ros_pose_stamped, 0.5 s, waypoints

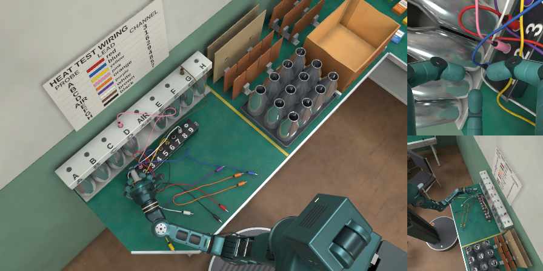R 651 -2 101, 78 -42 -45, -40 22 -89, 29, tips 0 -21 137, 20 12 137, -21 12 137. Base. Camera 204 224 1505, 21 -33 -92, -84 -54 1
pose: {position: {x: 0.6513, y: -0.0021, z: 0.1006}, orientation: {x: -0.436, y: 0.732, z: -0.449, w: 0.269}}
gripper: {position: 0.0293}
thumb: {thumb_x: 0.0000, thumb_y: -0.0215, thumb_z: 0.1368}
index: {index_x: 0.0204, index_y: 0.0118, index_z: 0.1370}
middle: {middle_x: -0.0206, middle_y: 0.0119, middle_z: 0.1367}
base: {forward: 0.0000, left: 0.0000, turn_left: 0.000}

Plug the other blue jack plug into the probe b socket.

pose: {position: {x: 0.6139, y: 0.0173, z: 0.1519}, orientation: {x: -0.435, y: 0.733, z: -0.449, w: 0.268}}
gripper: {position: 0.0260}
thumb: {thumb_x: 0.0000, thumb_y: -0.0214, thumb_z: 0.1371}
index: {index_x: 0.0187, index_y: 0.0107, index_z: 0.1368}
middle: {middle_x: -0.0191, middle_y: 0.0106, middle_z: 0.1367}
